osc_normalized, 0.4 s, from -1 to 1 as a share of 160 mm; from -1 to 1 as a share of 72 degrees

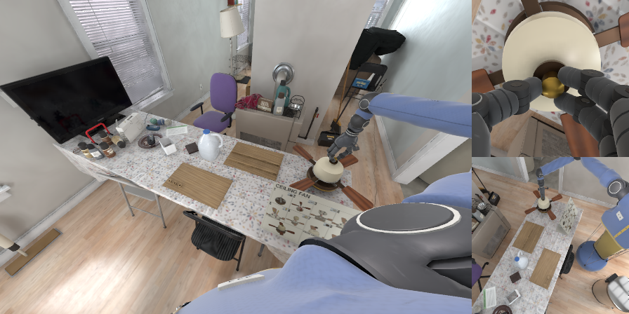R 514 -863 989, 0 0 -100, 32 95 0, 13, tips 0 -19 175, 15 17 177, -15 15 177. Base. Head -23 46. Camera 129 -45 1698, 64 -27 -72, -39 -92 -1

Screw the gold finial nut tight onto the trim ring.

[-0.008, 0.004, -0.001, 0.000, 0.007, -0.578, 1.00, 0.000, 0.000, 0.000, 0.000, 0.000, 0.000, 0.000, 0.000, 0.000, 0.000, 0.000, 0.000, 0.000, 0.000]
